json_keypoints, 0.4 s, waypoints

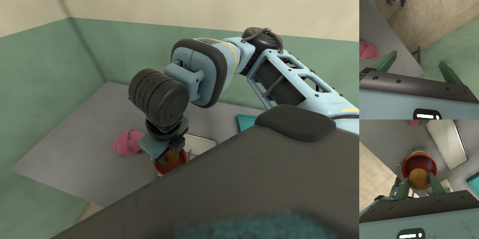R 284 -76 239, -1 1 -100, 35 -94 -1, 49. L 331 436 344, 0 0 -100, 0 100 0, 110. Base. Head -29 52. Camera 145 -36 572, 54 -30 -78, -48 -88 0
{"right": {"points": [284.5, -76.9, 359.2, 271.5, -44.1, 239.4, 295.8, -108.4, 238.9]}, "left": {"points": [330.9, 436.1, 464.4, 331.0, 501.2, 344.4, 331.0, 371.2, 344.3]}, "base": [0.0, 0.0, 0.000], "head": [-0.500, 0.901]}

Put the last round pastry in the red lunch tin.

{"right": {"points": [283.8, -76.5, 301.4, 271.1, -43.9, 181.7, 295.1, -107.5, 181.2]}, "left": {"points": [331.0, 436.0, 464.4, 331.1, 501.1, 344.5, 331.1, 371.1, 344.4]}, "base": [-0.1, -0.1, 0.000]}
